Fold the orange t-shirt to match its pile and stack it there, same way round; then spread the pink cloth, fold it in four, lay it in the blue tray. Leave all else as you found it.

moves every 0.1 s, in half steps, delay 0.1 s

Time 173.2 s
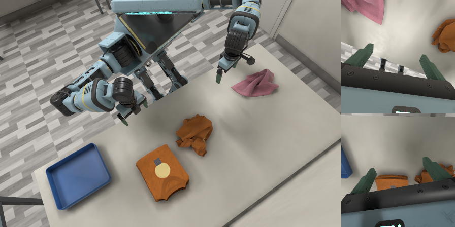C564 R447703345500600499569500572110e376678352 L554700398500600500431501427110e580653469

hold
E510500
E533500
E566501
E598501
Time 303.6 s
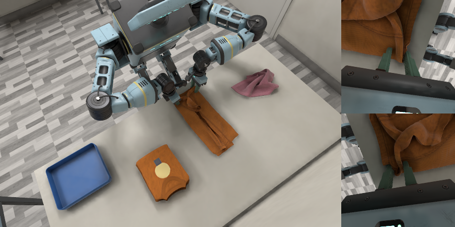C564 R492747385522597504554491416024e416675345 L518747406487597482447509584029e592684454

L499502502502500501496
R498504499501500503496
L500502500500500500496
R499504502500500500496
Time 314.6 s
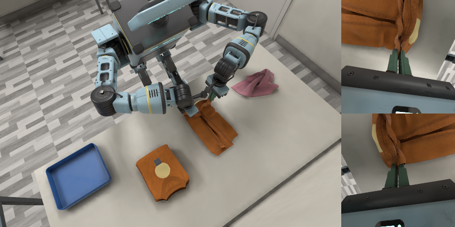C564 R511725356518598510554499416005e424668347 L538725376483598488447501585004e588675449

R531498455502500501500e527502505 L529500454502500501500
R529500454e532504506 L529500454
R529502454e532508506 L529502454
R531504455e535508508 L529504454
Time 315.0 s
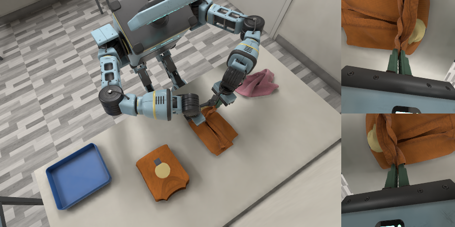C564 R518725346516598511554501416005e431669348 L544725366482598490447499585004e584676444

R532502454e537504509 L529502454
R532506454 L529504454
R532504454 L530504453
R532504454499500497500 L530504453
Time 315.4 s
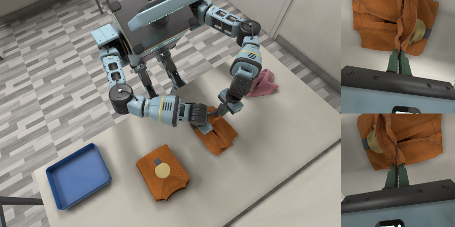C564 R525725336516598511554501416005e440671350 L551725356482598490447499585004e579677438

R531504455 L528504452e460500465
R531504455 L527504453e455496462
R522506465 L522502465
R511504483 L512502484
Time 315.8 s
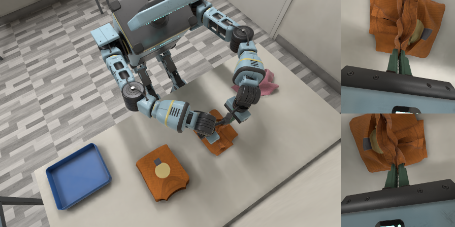C564 R531726326517598511554500416005e451674355 L557726346482598490447499585004e571677430

hold
hold
hold
hold
hold
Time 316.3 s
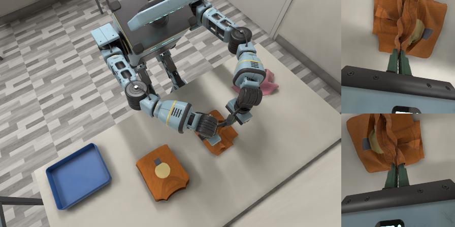C564 R532726325517598511554500416005e454675356 L558726345482598489447499585004e568678428

hold
R505506492 L507506493498498499500
R512512481498500499500 L515512484497498498500
R517516477495500497500 L518516478495500497500
R515516476495500497500 L518514478495500497500
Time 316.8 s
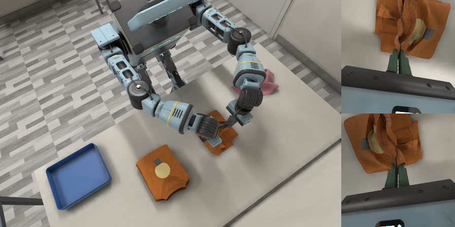C564 R533728323518598510554499416005e457676358 L559728344483598488446501584004e567678427

R514516478495502497500 L517514480495500497500
R516516479495502497500 L519514481495500497500
R515516476493500496500 L517516480494500494500
R514518478493500496500 L516518479493500493500
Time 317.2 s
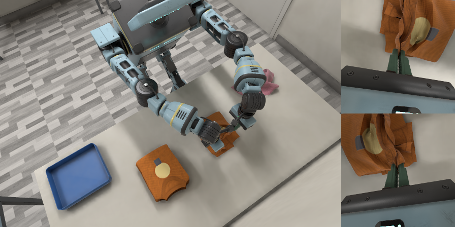C564 R536731318520598507554495416005e464680362 L563731339485598485447505584004e563680424

R512520481492500495500 L513518480492500495500
R512522484492500495500e510512511 L513520482492500495500
R510520480490502494500e516516512 L512522481492500495500
R511520483492500495500 L511520483492500495500
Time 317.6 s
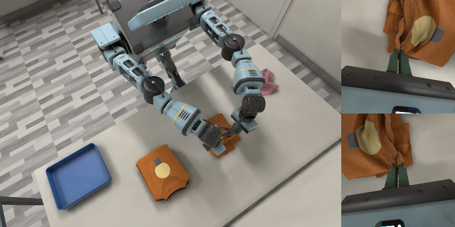C564 R538735314524597501554488416005e470683367 L566735335489597479447512584004e560683423

R506514490495500497500 L507510488493500496500
hold
L500500500
hold
